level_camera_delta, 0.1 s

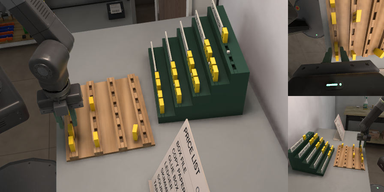R -263 825 709, 0 100 1, 98 0 19, 26. Base. Camera 901, -5 72 69, 100 6 0

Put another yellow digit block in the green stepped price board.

R499504500
